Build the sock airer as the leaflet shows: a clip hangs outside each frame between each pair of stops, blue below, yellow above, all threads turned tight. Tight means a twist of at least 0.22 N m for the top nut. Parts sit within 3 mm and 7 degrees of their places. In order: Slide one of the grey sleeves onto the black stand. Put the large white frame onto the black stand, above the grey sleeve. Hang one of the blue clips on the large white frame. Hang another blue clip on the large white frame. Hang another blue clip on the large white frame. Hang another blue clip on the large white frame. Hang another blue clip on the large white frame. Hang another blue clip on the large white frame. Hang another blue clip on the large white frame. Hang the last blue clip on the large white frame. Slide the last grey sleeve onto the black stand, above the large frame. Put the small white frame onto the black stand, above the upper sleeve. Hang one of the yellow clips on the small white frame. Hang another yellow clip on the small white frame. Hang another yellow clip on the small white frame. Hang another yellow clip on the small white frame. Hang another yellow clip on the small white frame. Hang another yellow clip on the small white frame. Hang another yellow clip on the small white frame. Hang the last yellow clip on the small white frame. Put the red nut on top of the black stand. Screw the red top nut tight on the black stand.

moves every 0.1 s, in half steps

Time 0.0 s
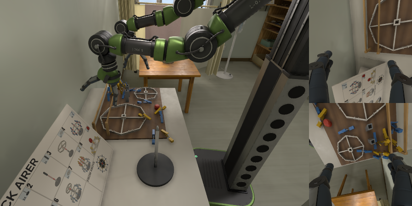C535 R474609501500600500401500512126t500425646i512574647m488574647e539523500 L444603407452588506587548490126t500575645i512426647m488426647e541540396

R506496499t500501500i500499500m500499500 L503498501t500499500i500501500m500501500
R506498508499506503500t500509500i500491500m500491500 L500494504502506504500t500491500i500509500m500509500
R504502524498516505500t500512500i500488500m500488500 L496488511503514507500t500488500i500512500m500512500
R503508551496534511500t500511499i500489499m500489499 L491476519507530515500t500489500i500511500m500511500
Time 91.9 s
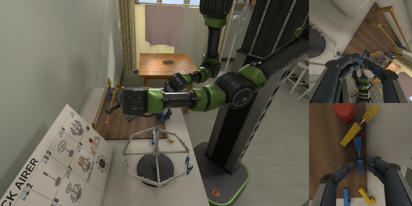C535 R515657436500600501600499509022t500480646i512519647m488519647e591608500 L476615391496590544446461575004t500512645i512490646m488493646e572573377

Rt500506500i500494500m500494500
Rt500506500i500494500m500494500
Rt500506500i500494500m500494500
Rt500501500i500494500m500497500
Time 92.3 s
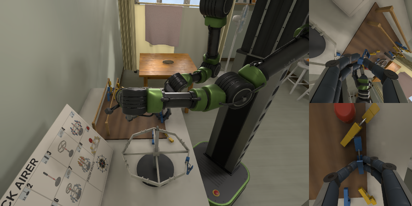C535 R515656436500600501600499509009t500487646i512513647m488513647e591608500 L476615391496590544446461575004t500512645i512490646m488493646e572573377

Rt500504498i500497498m500497498
Rt500507496i500495497m500495497
Rt500510495i500494496m500493496
R502494499m500493497 L506500499496500500500
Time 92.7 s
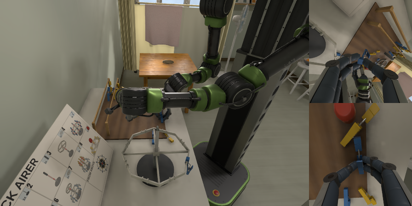C535 R515657436501600501600499509007t500488645i512512647m488512646e591608500 L476615391496590544446461575004t500512645i512490646m488493646e572573377

R503486501 L515502500488500499500
R503470501t500508497i500493498 L528506498476502495500
R503454501 L543510498461502491500
R502442499 L553516496449502490500
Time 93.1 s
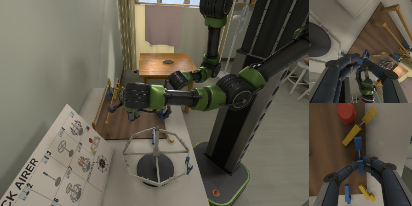C535 R515652436500600501600500509007t500488645i512512647m488512646e591608500 L480616390498595532446472579004t500512645i512490646m488493646e574577379

R502436499 L559518495445498490500
R499438498497502497500 L558522492450494492500
R494442496493508494500 L550526489460492494500
R484450490481518487500 L537526485472494497500
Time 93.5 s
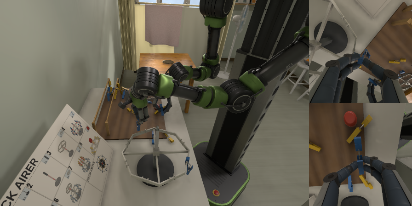C535 R515642436502600499600498508007t500488645i512512647m488512646e589609498 L489620388503600503443499582004t500512645i512490646m488493646e581586386

R475462483469532481500 L522522486
R465470476460542474500 L512516488
R461476476457548469500
R460476474455550468500
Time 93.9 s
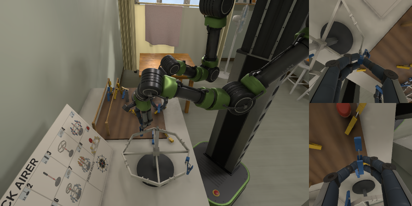C535 R510637432511597480599487491007t500488645i512512647m488512646e585611490 L492623386503600497442505581004t500512645i512490646m488493646e583588387

R460478474455552468500
R462478473457552467500
R462478473458552466500
R462478473458552466500
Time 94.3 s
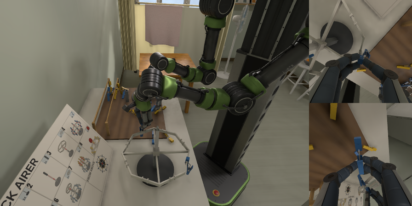C535 R502632426519582447585458466007t500488645i512512647m488512646e579612484 L492624386504600497442505581004t500512645i512490646m488493646e583588387

R462478473460554465500 Li500510496
R464480473459554463500
R463480471461554463500
R465480472462554460500
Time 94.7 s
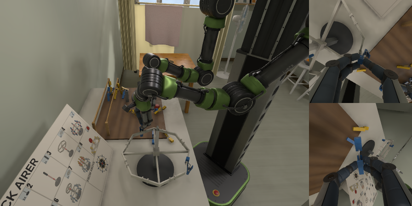C535 R495628421514562423559433456007t500488645i512512647m488512646e575612482 L492624386504600497442505581004t500513645i512490646m488493646e583588387

R465480470462554460500
R465478470464552459500
R465480470464552459500
R465478470466552458500
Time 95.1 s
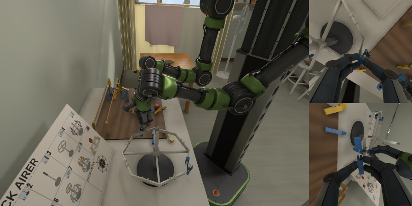C535 R488625415500542409526412460007t500488645i512512647m488512646e572612481 L492624386504600497442505581004t500513645i512490646m488493646e583588387

R465478470465550456500
R470480472469544461500
R477484478475534469500
R486490484484522479500i500492497
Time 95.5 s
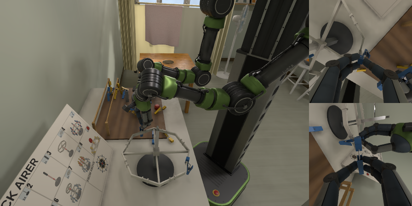C535 R482621410484528405497404473007t500488645i512512647m488512646e572612481 L492624386504600497442505581004t500513645i512490646m488493646e583588387

hold
R499496498
hold
hold
hold
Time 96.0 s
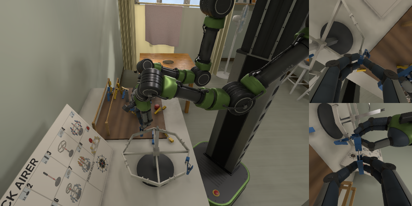C535 R481620409479524405489403478007t500488645i512512647m488512646e571612481 L492624386504600497442505581004t500513645i512490646m488493646e583588387

R502498499500502500500
R504498498
hold
hold
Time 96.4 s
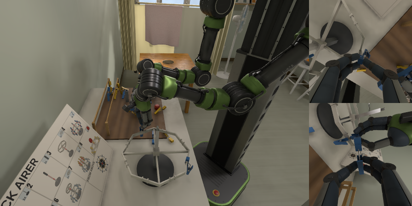C535 R481620409478524405488403478007t500488645i512512647m488512646e572612481 L492624386504600497442505581004t500513645i512490646m488493646e583588387

hold
L504500500
R503498501 L504502498
L505506498499500498500
L507510497
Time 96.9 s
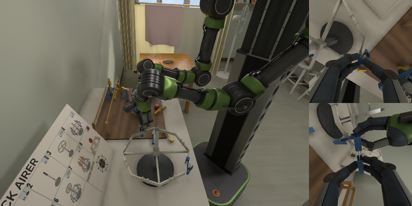C535 R481620409478524405488403478007t500488645i512512647m488512646e572612481 L492624386504600497442505581004t500513645i512490646m488493646e583588387

L505512498
L505516498
L504516498
L504516498
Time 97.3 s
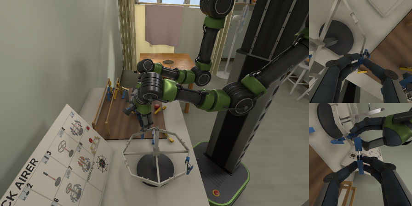C535 R481620409478524405488403478007t500488645i512512647m488512646e572612481 L493627386505600497442505581004t500513645i512490646m488493646e584589387

L504514500
L504512500500502500500
L505510502
L504506500
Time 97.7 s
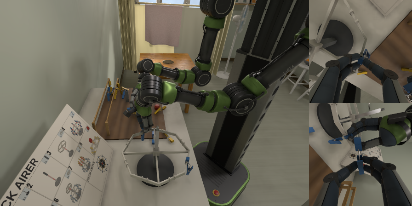C535 R481620409478524405488403478007t500488645i512512647m488512646e572612481 L493630386505600496442506582004t500513645i512490646m488493646e585589387

L504504500
Lt500495498i500508496m500501500
Rt500507498 Lt500496499i500507497m500499500
hold
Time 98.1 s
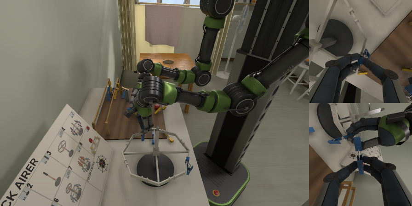C535 R481620409478524405488403478007t500488645i512511647m488512646e572612481 L493630386505600496443506582004t500513645i512490646m488493647e585589387

hold
Lt500497499i500505498
Lt500499499i500502499
Lt500501500i500499500
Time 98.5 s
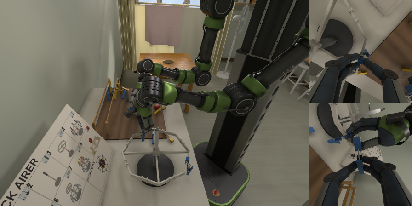C535 R481620409478524405488403478007t500487646i512511647m488512646e572612481 L493630386505600497443506582006t500513645i512489646m488492646e585589387

Lt500502500i500498500m500498500
Lt500503500i500497500m500496500
Lt500504500i500496500m500495500
Lt500508500i500491500m500487500
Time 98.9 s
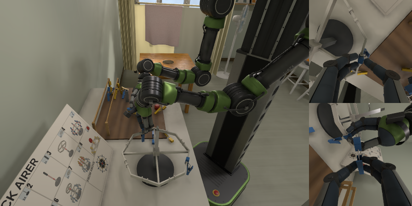C535 R481620409478524405488403478007t500487646i512511647m488512646e572612481 L493630386505600496443506582013t500517645i512485646m488488646e585589387

hold
hold
hold
L503496501
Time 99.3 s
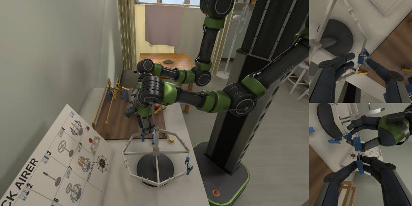C535 R481620409478524405488403478007t500487646i512511647m488512646e572612481 L493630386505600497443506582028t500523645i512478646m488478646e585589387

L503486501
L504474500501502502500
L512462492501506508500
L524458485503514516500
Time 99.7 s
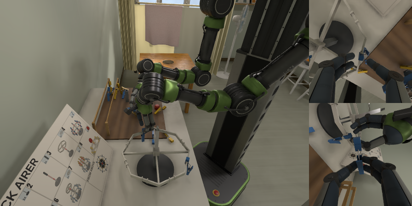C535 R481620409478524405488403478007t500487646i512511647m488512646e572612481 L493627386503600497443504582028t500523645i512478646m488478646e585590387

L541466475507524530500
L555478471508532542500
L563488469510536552500
L563492474509538559500
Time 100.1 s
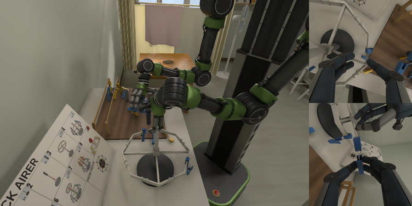C535 R481620409478524405488403478007t500487646i512511647m488512646e572612481 L501622381481598502459490590028t500523645i512478646m488478646e598598385

L557496481509534564500
L551498490508530567500
L542498501507524569500
L535498510503518571500
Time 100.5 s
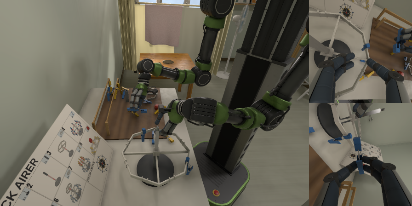C535 R481620409478524405488403478007t500487646i512511647m488512646e572612481 L509621379442580515487473595028t500523645i512478646m488478646e618607386

L526500523502510574500
L516500536501504574500
L502500554498494573500
L490498570493488571500
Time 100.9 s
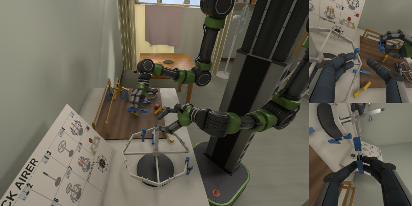C535 R481620409478524405488403478007t500487646i512511647m488512646e571612481 L510620386413548515501471596028t500523645i512478646m488478646e635611393

L478500587488478567500
L469500597488474560500
L469500588488476547500
L475502571491480533500
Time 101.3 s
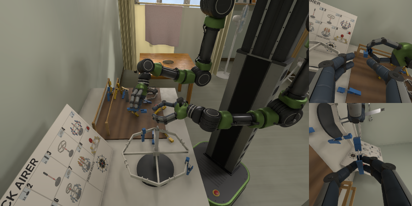C535 R481620409478524405488403478007t500487646i512511647m488512646e571612481 L506619400402519501497477597028t500523645i512478646m488478646e646612397

L484500542
L492500521497494508500
hold
hold
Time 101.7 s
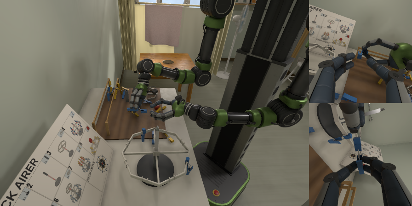C535 R481620409478524405488403478007t500487646i512511647m488512646e571612481 L503619405401512495493479598028t500523645i512478646m488478646e646612397

hold
Rt500508496i500492496m500494498
hold
L500500500500502500500
L495500498501504502500
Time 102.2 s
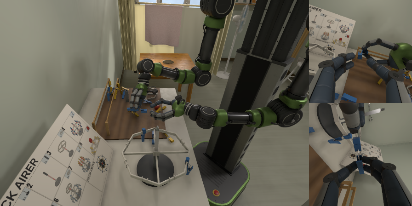C535 R481620409478524405488403478007t500488645i512511646m488512646e571612481 L503619405401512496493479598028t500523645i512478646m488478646e646612397

L487502495501506502500
L478504495500506504500
L473506494499506503500
L472502497
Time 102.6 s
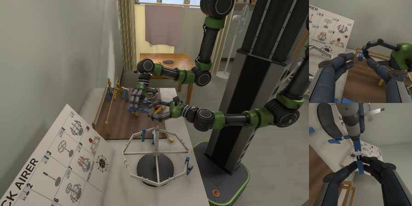C535 R481620409478524405488403478007t500488645i512511646m488512646e571612481 L499620404400510499497479598028t500523645i512478646m488478646e641612397

L478500499
L485500500501502502500
L491500500
hold
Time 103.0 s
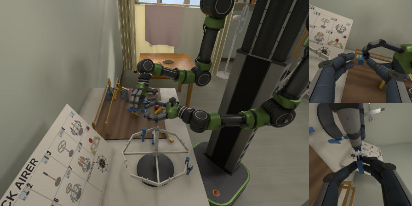C535 R481620409478524405488403478007t500488645i512511646m488512646e571612481 L496620404400509501499479598028t500523645i512478646m488478646e637612396

L500498500500500500500
Rt500508497i500494497
hold
hold
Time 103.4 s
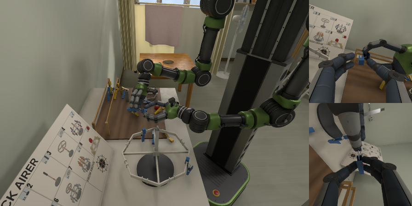C535 R481620409478524405488403478007t500488645i512511646m488512646e571612481 L496620404400509501499479598028t500523645i512478646m488478646e637612396

Lt500496500i500505500m500505500
hold
Lt500496500i500505500
Lt500496500i500505500m500505500
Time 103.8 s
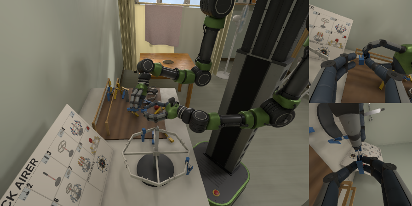C535 R481620409478524405488403478007t500488645i512511646m488512646e571612481 L496620404400509501499479598020t500519645i512483646m488482646e637612396

Lt500496500i500505500m500505500
Lt500496500i500505500m500505500
Lt500496500i500505500m500505500
Lt500496500i500505500m500505500
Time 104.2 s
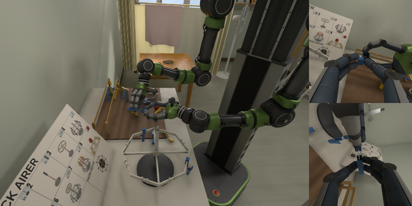C535 R481620409478524405488403478007t500488645i512511646m488512646e571612481 L496620404400509501499479598010t500515645i512488647m488487647e637612396

Lt500498500i500505500m500505500
Lt500499500i500501500m500501500
Lt500496498i500503498m500502498
Lt500492496i500505497m500504497
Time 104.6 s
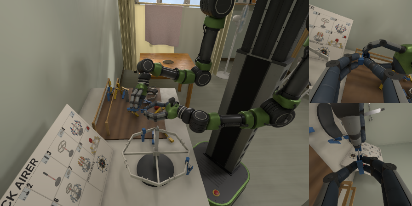C535 R481620409478524405488403478007t500488645i512511646m488512646e571612481 L496620404400509500499479598007t500514645i512490647m488489646e637612396

Lt500491496i500507497m500506497
Lt500493497
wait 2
Rt500504499i500497499m500496499
Rt500499500i500500501m500499500
Rt500499500i500502500m500502500
Rt500498500i500503500m500503500
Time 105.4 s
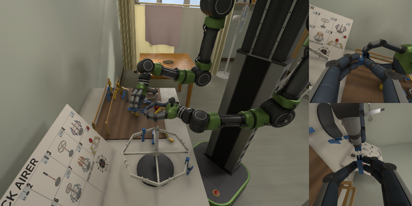C535 R481620409478524405488403478009t500486645i512512646m488513647e571612481 L496620404400509500498479598006t500513644i512490646m488489646e637612396

Rt500497500i500504500m500504500
Rt500492500i500508500m500508500
hold
Ri500506500
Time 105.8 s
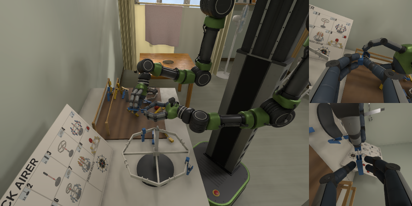C535 R481620409478524405488403478022t500480645i512518646m488520647e571612481 L496620404400509500499479598006t500513644i512490646m488489646e637612396

hold
Rt500499500i500502501
R505496506t500499500
R507494516
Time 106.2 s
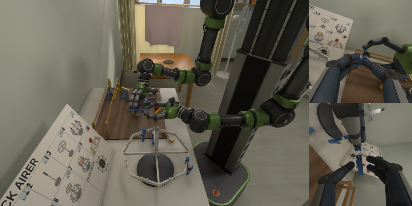C535 R481620410478524405488403478027t500477645i512522647m488522647e572612481 L496620404400509501499479598006t500513644i512490646m488489646e637612396

R509490531501498502500
R513490544503496503500
R520494544511488510500 L498498496502502495500
R522506530520476520500 L494496487506504484500
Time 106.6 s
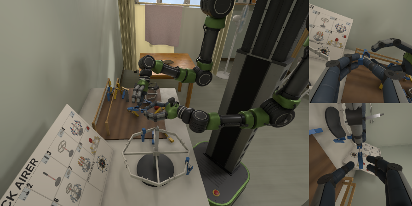C535 R483619416480526405491403476028t500477645i512522647m488522647e573612481 L496620404400510501499478598006t500513644i512490646m488489646e637612396

R524516509528462529500 L486494473510506469500
R524524494535454535500 L477494458517506451500
R525528487539450537500 L469494446520502436500
R526530484541448537500 L465492441520496427500
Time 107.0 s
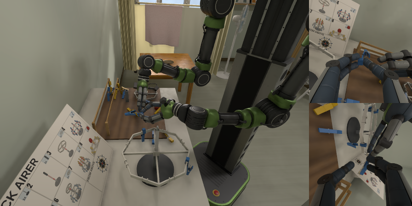C535 R488624416499544410521412457028t500477645i512522647m488522647e571612481 L491620397408539507494470595006t500513644i512490646m488489646e630611394

R526530484541446537500 L466492443520490423500
R526530484541446537500 L466492445521482425500
R525528482541446537500 L469492446519474426500
R525528482541446537500 L468494449518466428500
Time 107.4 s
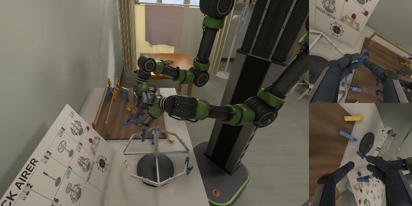C535 R492630413514566426554432450028t500477645i512522647m488522647e568612479 L485620387433574505470467589006t500513644i512490646m488489646e612606389

R527528481540446535500 L469492450516460434500
R528528483540446535500 L468494453515456436500
R527528481542446534500 L471494454515450441500
R529528482542446534500 L471494456515446445500
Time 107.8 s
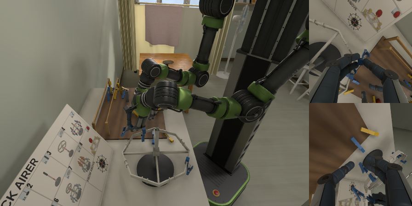C535 R496636411519585451581458459028t500477645i512522647m488522647e567612477 L480620378465594499436477573006t500513644i512490646m488489646e594596385

R529528481542446534500 L472494458513440450500
R529528482542446534500 L472494458513438455500
R529528481543448533500 L478500460509440461500
R529528482543450533500 L486508465508448470500
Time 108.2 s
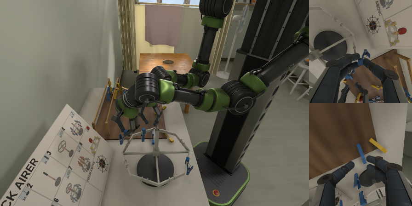C535 R501641408512597480597484481028t500477645i512522647m488522647e568612475 L476621371492600499411494544006t500513644i512490646m488489646e580584382

R528526483539456528500 L498516472504462480500
R523520488530464524500 L509520481502478490500
R516514491520476515500 L513516490500490496500
hold
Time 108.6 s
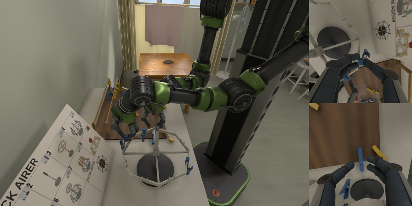C535 R504645406501600499600499500028t500477645i512522647m488522647e569612475 L476624368499600500405499532006t500513644i512490646m488489646e577581381

L504502500
hold
hold
hold
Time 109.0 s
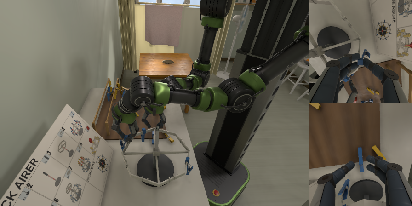C535 R504645406501600500600499501028t500477645i512522647m488522647e569612475 L476624368499600500405499531006t500513644i512490646m488489646e577581381

R504506498500500504500 L504500500497502499500
R505514496501500506500 L505502502497506497500
R505532496503500507500 L505506502496508495500
R504544494503500507500 L505510502498508495500
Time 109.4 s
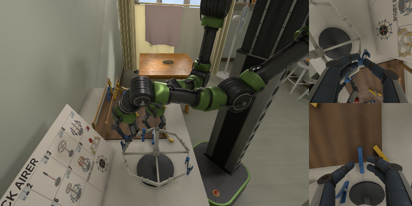C535 R504649406497600501600503501028t500477645i512522647m488522647e570612476 L477625368501600498406502534006t500513644i512490646m488489646e577581382

R503548497 L505514502498506496500
R502542499 L504516500
R501530502 L506520499
R501518502 L506520499
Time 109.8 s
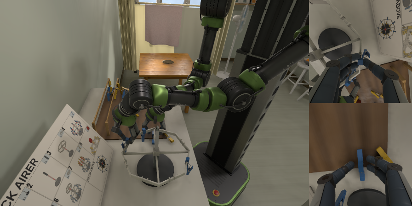C535 R504656405496600502600504501028t500477645i512522647m488522647e571612477 L477628368503600498407503536006t500513644i512490646m488489646e576580382

L504516500
R502502499 L503512501
hold
hold
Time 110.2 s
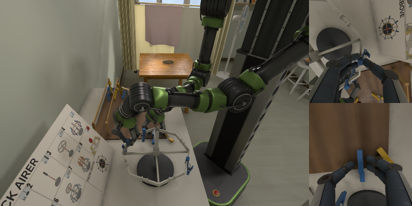C535 R504657405496600501600504501028t500477645i512522647m488522647e571612477 L478631368503600498407503536006t500513644i512490646m488489646e577581382

hold
hold
hold
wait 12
Rt500505500i500494500m500495500 Lt500497499i500504498m500503499
